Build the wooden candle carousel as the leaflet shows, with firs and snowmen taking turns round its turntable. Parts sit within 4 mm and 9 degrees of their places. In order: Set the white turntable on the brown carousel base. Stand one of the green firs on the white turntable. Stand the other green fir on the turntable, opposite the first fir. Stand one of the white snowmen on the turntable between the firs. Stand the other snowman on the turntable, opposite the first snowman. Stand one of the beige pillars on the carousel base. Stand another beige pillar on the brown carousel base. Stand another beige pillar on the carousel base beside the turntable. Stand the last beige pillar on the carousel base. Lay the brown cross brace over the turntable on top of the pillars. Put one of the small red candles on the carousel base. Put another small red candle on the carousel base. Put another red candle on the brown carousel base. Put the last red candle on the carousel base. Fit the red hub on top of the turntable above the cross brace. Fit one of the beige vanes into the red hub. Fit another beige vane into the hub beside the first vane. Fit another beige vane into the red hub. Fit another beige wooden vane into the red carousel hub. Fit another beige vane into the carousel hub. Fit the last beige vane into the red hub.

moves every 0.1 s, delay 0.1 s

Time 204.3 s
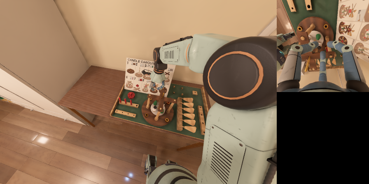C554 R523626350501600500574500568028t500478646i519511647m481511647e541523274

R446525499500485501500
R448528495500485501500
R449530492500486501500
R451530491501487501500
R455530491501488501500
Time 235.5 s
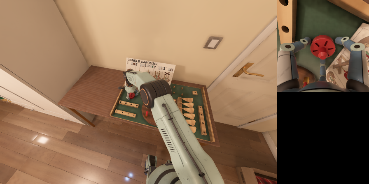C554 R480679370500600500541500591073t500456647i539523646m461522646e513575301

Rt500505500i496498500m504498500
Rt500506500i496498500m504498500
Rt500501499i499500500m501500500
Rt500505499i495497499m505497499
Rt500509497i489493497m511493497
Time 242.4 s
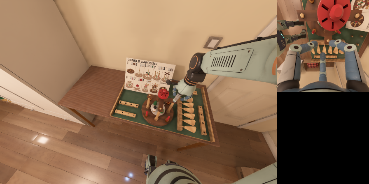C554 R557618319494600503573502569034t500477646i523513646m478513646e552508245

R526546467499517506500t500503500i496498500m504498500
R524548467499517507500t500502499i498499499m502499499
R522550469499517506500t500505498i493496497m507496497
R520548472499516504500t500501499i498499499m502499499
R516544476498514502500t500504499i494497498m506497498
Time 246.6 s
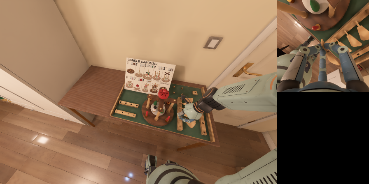C554 R564640303481598505598519493001t500493646i510506646m494503646e558510249

R474452522496521503500
R474452522497521503500
R473452522497522504500
R473454523497521505500
R475459523497520507500
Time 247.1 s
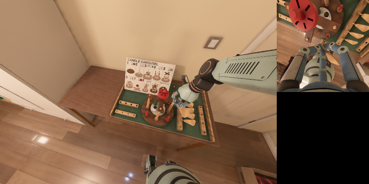C554 R550613315480598507587521455001t500493646i510506646m494503646e552506237

R477469521498519508500
R484490515500515509500
R491508509501510509500
R496515504
R499515501501501502500t500506497i492495496m508496496
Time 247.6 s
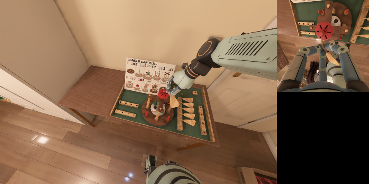C554 R539603324469594512565531430001t500493646i510506646m494503646e551507239

R500510500
hold
R500500500m508496495
hold
hold
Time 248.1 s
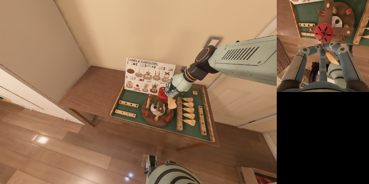C554 R539606324468594513564532430001t500493646i510506646m494503646e552507240

hold
hold
R500501501497499499500
R499502502494497498500
R499502503491496498500
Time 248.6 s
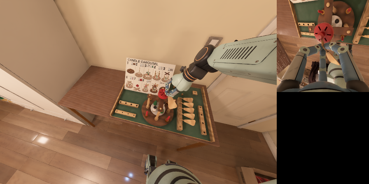C554 R539606325469595508566528430001t500493646i510506646m494503646e552507242

R499502503490496498500
R499503502491496498500
R499503502493496498500
R500503501495498499500
R502503501
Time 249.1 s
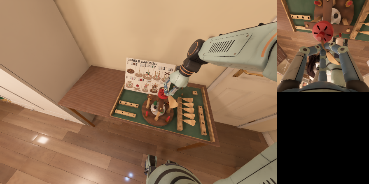C554 R539607325472596493571516432001t500493646i510506646m494503646e552510251

R502503500500500500500
R502503499
R502503499
hold
R501502500
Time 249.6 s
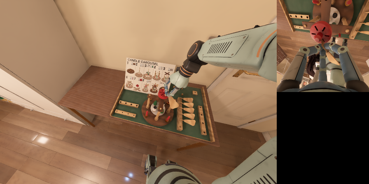C554 R540609325472596492571515432001t500493646i510506646m494503646e552511252

R501502499500500499500
R499501499501500496500
R497501499503499492500
R495501499504499488500
R495501499503499487500i491494495
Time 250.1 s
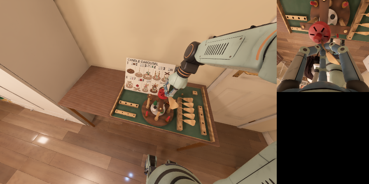C554 R539610325483598495573510433001t500493646i510506646m494503646e550510250

R495501499503499488500t500507496i490494494m509495494
R496501500503500491500t500508496i489493494m510495494
R497502499502500494500t500509495i488492493m511494493
hold
hold
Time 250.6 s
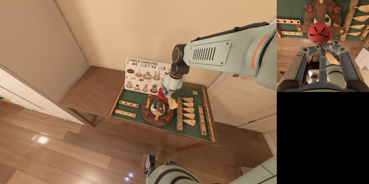C554 R538610324497600499575501434001t500494646i510506646m494503646e549509248

hold
hold
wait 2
R500498501499500501500
R500494501499500503500
R502493501498500507500
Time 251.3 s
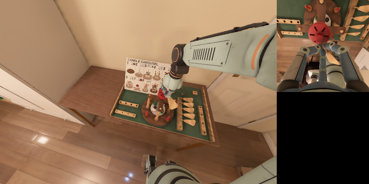C554 R538610325497600499575501434001t500494646i510506646m494503646e548509248

R503494501497501511500t500506497i491494495m508496496
R503496502496501512500
R503496502496501512500
R502497502497501510500
R501498501498500508500
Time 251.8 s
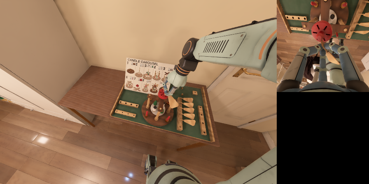C554 R538606325479598494573511432001t500493646i510506646m494503646e551510250

hold
hold
hold
hold
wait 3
R500501500500502498500
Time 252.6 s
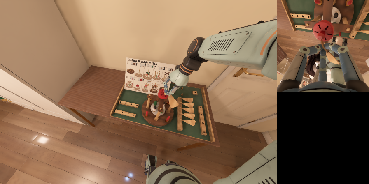C554 R538606325472596492572515432001t500493646i510506646m494503646e552510251

R500503500500503497500
R499503499500502496500
R499503499500502496500
R501504500
R502504500
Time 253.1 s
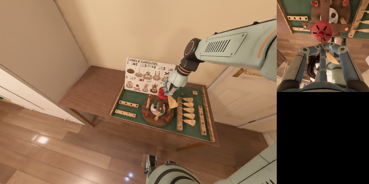C554 R539608325477597493570511429001t500493646i510506646m494503646e551510251

R502503500
R502503499
R501503499
R501502500
R502502500
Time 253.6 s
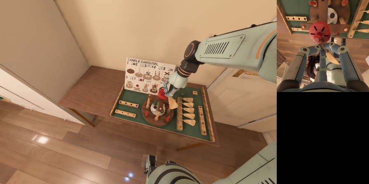C554 R539609325477597493570511429001t500493646i510506646m494503646e551510251

R501502500500500499500
R499501499501500496500
R497501499502500491500
R495501499503500488500
R494501499503499487500
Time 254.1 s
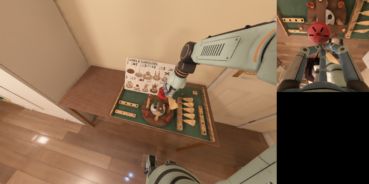C554 R539610325489599495571505429001t500493646i510506646m494503646e550510250

R495500499503499489500
R496500499502499491500
R498500499501500494500
R499501500501500497500
hold
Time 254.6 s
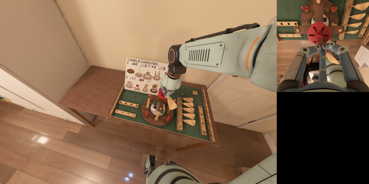C554 R538610324503600499572497430001t500493646i510506646m494503646e548509248

hold
hold
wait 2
R500503501498499498500
R499505501497499497500
R499507501496499496500
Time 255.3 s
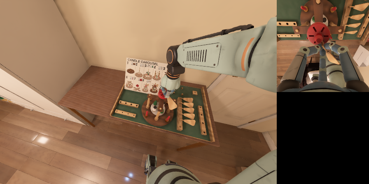C554 R538611325505600497572494431001t500493646i510506646m494503646e547510249

R499507501496498496500t500505498i493496497m506497497
Rt500502499i498499499m502499499
Rt500499500i501500500m499501500
Rt500497500i503501500m497502500
Rt500495500i504502500m496502500
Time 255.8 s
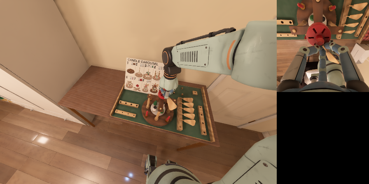C554 R537613325509599493573489433005t500492646i512507647m492504646e546511253

Rt500491500i507504499m493504500
Ri505503500m494504500
Ri501500500
hold
Rt500499500
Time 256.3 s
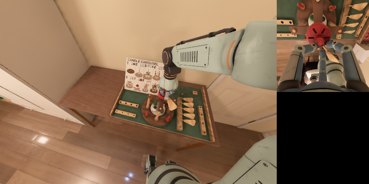C554 R538613325509599493573489433020t500483646i517510647m486508646e546511253

R499500499
R499500499500499500500
R500500499
R500500499
hold
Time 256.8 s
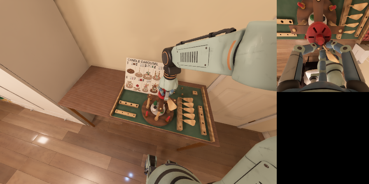C554 R537613324509599493574489433019t500482646i516509647m485508646e546511253

hold
R500494500
R501486499500499501500t500501500i499499500m501500500
R506480497501495503500i499500500m500500501
R515480495501490505500
R530495492502485508500
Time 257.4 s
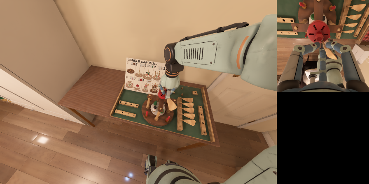C554 R539607323507600495578492438018t500483646i515509647m485509647e548509247

R542513489504481510500
R544528487504480510500m500500499
R539539486504479508500
R534546485505478506500
R529548485505478504500
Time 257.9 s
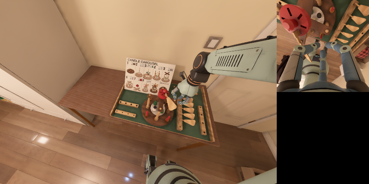C554 R559619317490599501595510469018t500483646i515509647m485509646e554509246

R527549484505478503500
R526549484504478502500
R525550484504478501500
R524549485505479500500
R519542488504483500500
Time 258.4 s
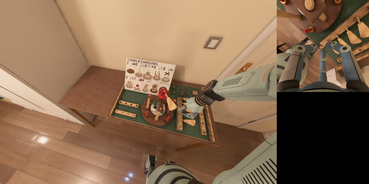C554 R574647308483598504598517511018t500483646i515509647m485509646e565516260

R514535492503488500500
R507526496502493500500
R502517498
R500509499
hold
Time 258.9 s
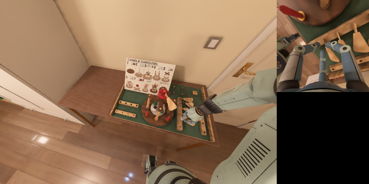C554 R579661305481598505595517527018t500483646i515509647m485509646e571522268

hold
hold
hold
R499506501
R499513501
R500516500499500500500
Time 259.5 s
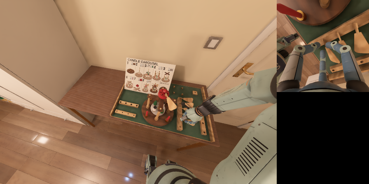C554 R579663305482598505595516526018t500483646i515509647m485509646e571523269

R501515500t500505500i496497500m504498500
R500510500
R500504500t500505500i496497500
Rt500505500i499500500m504498500
Rt500505500m504498500
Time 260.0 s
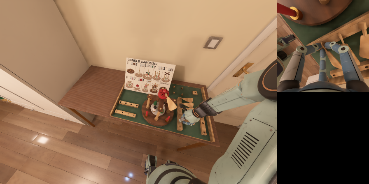C554 R579669305482598504595517526011t500488646i513507647m488507647e573528273

Rt500505500m505498500
Rt500505500m505498500
Rm505498500
Rt500502499i498499499
Rt500504497i493496496m506497496
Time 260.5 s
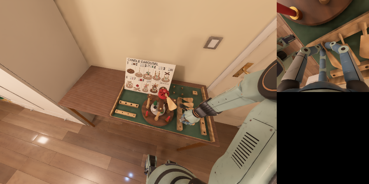C554 R579669305482598504595516526004t500494647i513508647m492504648e573528273

Rt500508495i489493494m510494493
Rt500510494i486492492m513493491
Rt500507496i490495495m508496494
R500499500m508496495
R500493500
R500485500501499500500
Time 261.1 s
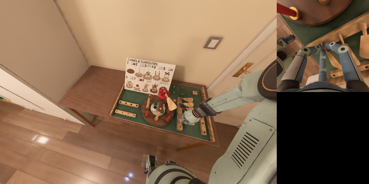C554 R579669305482598504595516526001t500494646i511507646m494504646e573527272

R500476500502492499500
R500468501502483497500
R499465502503474496500i491494495m508495495
R498464504504467495500
R496466504504465494500t500508496i489493494m509494494
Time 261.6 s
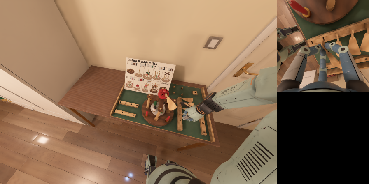C554 R579655306485599504586511549001t500494646i511507646m494504646e568519263

R495468504503464494500t500509495i488493493m511494493
R493469505503463494500i488492493m511493493
R492470506502464494500
R489471506501464494500
R487473507500464495500
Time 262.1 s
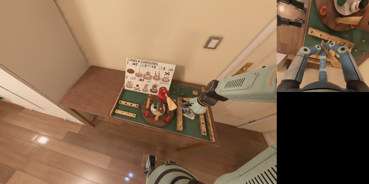C554 R575636309494600503529499596001t500494646i511507646m494504646e557510249

R485474507500464495500
R484474507499463494500
R483474507498463494500
R483474508498464494500
R484475508497464495500
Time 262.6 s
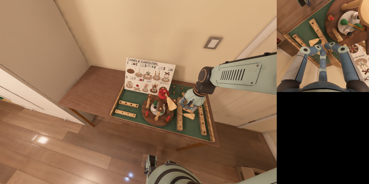C554 R567621313504600501460500592001t500494646i511507646m494504646e553507242

R484475507496464495500
R483475507496465495500
R482475507496464495500
R481476507495465495500
R479476507494464495500
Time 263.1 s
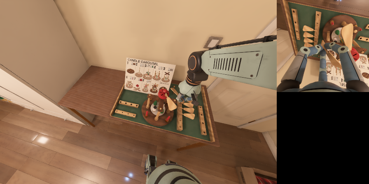C554 R559609316513599500415511552001t500494646i511507646m494504646e551506239

R478478507493464496500
R477479508492464496500
R476481508492465496500
R476483508491465496500
R476486508490465496500
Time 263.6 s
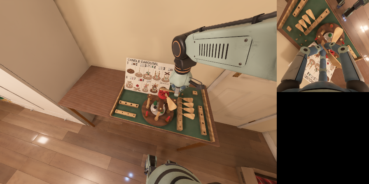C554 R546596321522598499405521478001t500494646i511507646m494504646e548507241

R477491508490465496500
R478497508489464496500
R480503508489465496500
R482511508489466497500
R485518508488466497500
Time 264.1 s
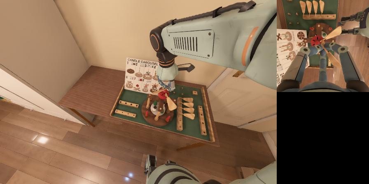C554 R534593325531595497443516420001t500494646i511507646m494504646e543510249

R489523508489471497500
R492525506492479497500
R496522503496489499500
R499516501499496500500t500508496i490494494m509494494
R501509499t500506497i492495496m507495496
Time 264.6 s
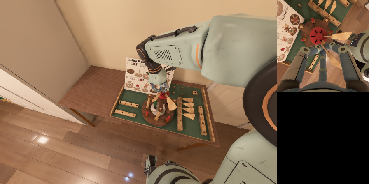C554 R530605328536593496479504402001t500494646i511507646m494504646e539513257

hold
hold
hold
hold
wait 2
R500501501500502501500
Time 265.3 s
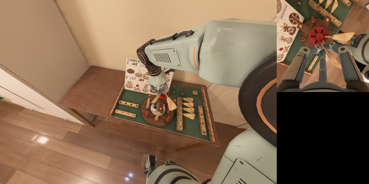C554 R530607328536593496479504402001t500494646i511507646m494504646e539513257

R501503501500503502500
R502504501501503502500
R502503500501503502500
R501503501500502501500
R499504502
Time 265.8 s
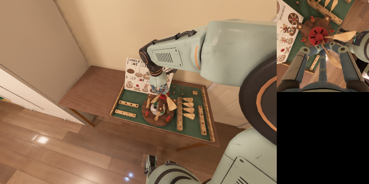C554 R530608328533594495474504404001t500494646i511507647m494504646e539514258

R498504502
R498503501
R498502500
R498502500
R498502500
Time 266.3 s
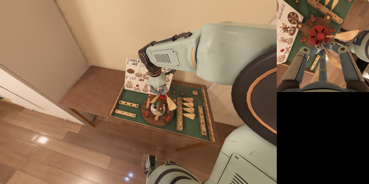C554 R529610329533594495474504404001t500494646i511507647m494504646e538514259

R499502500501500501500
R501501499503500503500
R502500498506501506500
R503499497509501509500
R504499496510500510500
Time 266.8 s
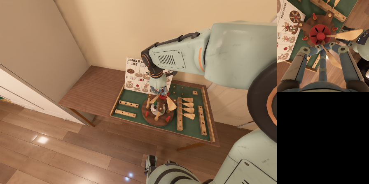C554 R529611328527596501473509404001t500494646i511507646m494504646e540513256

R504499496508500508500
R503500497506501506500
R501501499504501505500
R501500500502500503500
R501500500
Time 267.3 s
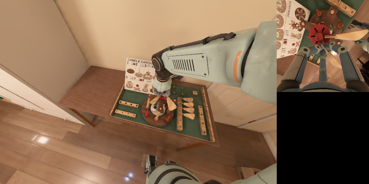C554 R530610327515598513470517406002t500494646i511507647m494504646e545509246

hold
hold
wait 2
R501503500500500502500
R502506501500500504500
R502507501500500505500
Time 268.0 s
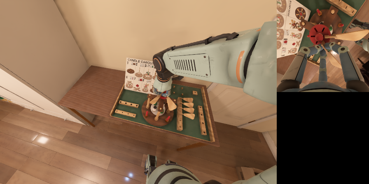C554 R531611327513598513470516406002t500494646i511507647m494504646e546509246

R502506501499500505500m508496495
R501504500t500502498i494496497m504498497
Rt500494500i500499499m497502499
R499501499500499500500t500489501i504502500m492505501
Rt500489501i505502500m492505501
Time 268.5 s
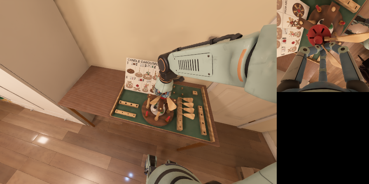C554 R531614327507599512469514406005t500491646i511507646m492504645e546509247

R499500499500499500500t500491500m492505501
R499500499500499500500t500497500m496502501
R499500499500499500500
R499500499t500501500
hold
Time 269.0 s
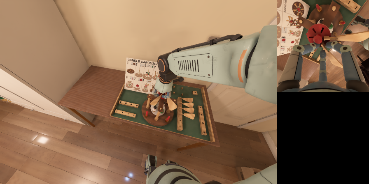C554 R531614327507599512471514405021t500481647i516509647m484509647e546509246

hold
R500492500i499500500
R501484499500501500500m502499499
R502475499501509502500t500501500m501499499
R504470498501519504500
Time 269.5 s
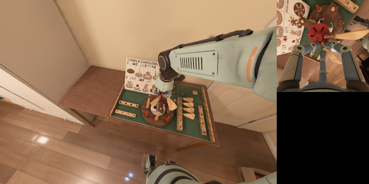C554 R531609326507599512469514406020t500482647i515509647m485509647e546508244

R508473498501529506500
R512480498501536507500
R516489498500538507500
R520497498500538507500
R522504498500538507500
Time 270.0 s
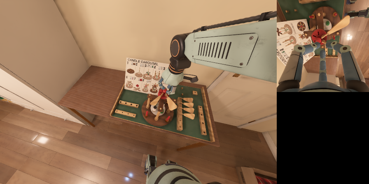C554 R538598325502599511416508447018t500483646i515509646m485508646e549506238

R525509497500538506500
R526513497499537506500
R525516497499538506500
R524518497499538506500
R523520497498537506500
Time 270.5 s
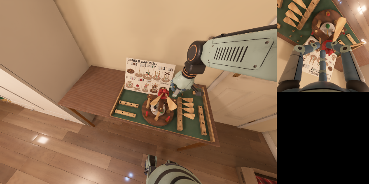C554 R551606324497599510401496516018t500483646i515509646m485508646e551506239

R522521497498537505500
R520521497498538505500
R518520497498537506500
R517521496497537506500
R517521496496538505500
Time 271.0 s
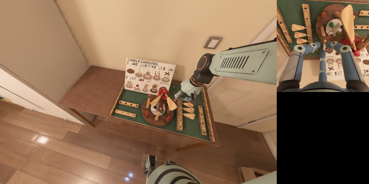C554 R561616322493599509432489573018t500483646i515509646m485508646e553508243

R517521497496537505500
R517522496496537506500
R517522496495538506500
R516523497495538505500
R514524497495537505500
